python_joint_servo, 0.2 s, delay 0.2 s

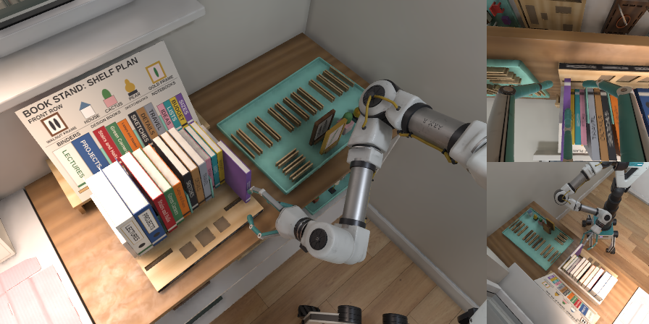R joints 50 54 -102 128 0 -105 64, 489 -309 77, 60 -51 -62, 79 48 37, 72, tips 0 -42 199, 36 21 199, -37 21 199. Torso joints 403. Base. Camera 456 120 1007, 9 -51 -85, -99 -17 0
arm.servo_j([0.880, 0.943, -1.784, 2.236, -0.004, -1.825, 1.118])
arm.gripper.move(0.072)
arm.move_thumb(0.000, -0.042, 0.199)
arm.move_index(0.036, 0.021, 0.199)
arm.move_middle(-0.037, 0.021, 0.199)
torso.move(0.403)
base.move(0.000, 0.000, 0.000)

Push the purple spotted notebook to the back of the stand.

arm.servo_j([0.921, 0.986, -1.765, 2.150, 0.034, -1.690, 1.114])
arm.move_index(0.037, 0.021, 0.199)
arm.move_middle(-0.037, 0.021, 0.200)
